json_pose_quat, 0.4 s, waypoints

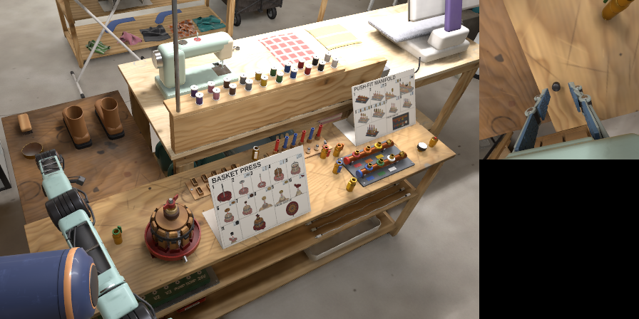R 687 168 71, -1 -1 -100, -99 -12 1, 47. Base. Camera -363 -43 1378, 63 -28 -72, -33 -94 8
{"arm": {"position": [0.687, 0.168, 0.071], "rotation": [0.006, 0.750, -0.662, 0.001], "gripper": 0.047}, "base": [0.000, 0.000, 0.000]}

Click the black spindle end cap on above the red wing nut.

{"arm": {"position": [0.692, 0.174, 0.050], "rotation": [0.001, 0.750, -0.662, 0.003]}}
